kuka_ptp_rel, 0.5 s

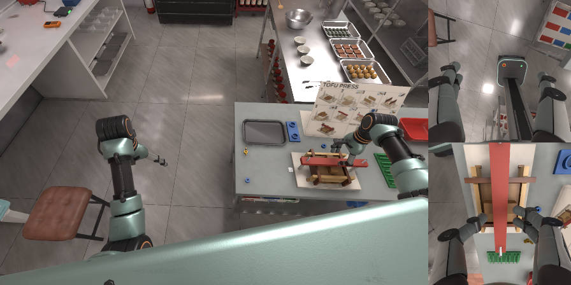R joints 6 49 63 50 -78 -11, 399 -611 964, 0 0 -100, 99 -17 0, 43, tips 0 -30 145, 12 30 146, -12 31 146. L joints 9 -10 107 -10 -115 87, 448 193 1056, 0 0 -100, 0 -100 0, 126, tips 0 75 145, 12 -74 147, -12 -74 147. Torso joints 942. Base. Camera 121 -14 1689, 52 -9 -85, -17 -99 0

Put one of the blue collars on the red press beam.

R: PTP_REL {A1 -7.37, A2 -4.75, A3 20.67, A4 -5.71, A5 -5.65, A6 -7.40}
R: GRIP(46.2)
R: SET_thumb({thumb_x 0.0, thumb_y -5.4, thumb_z 1.3})
R: SET_index({index_x 0.0, index_y 3.1, index_z 1.1})
R: SET_middle({middle_x 0.0, middle_y 2.6, middle_z 0.1})
L: PTP_REL {A1 0.06, A2 -0.04, A3 -0.09, A4 -0.06, A5 0.02, A6 0.00}
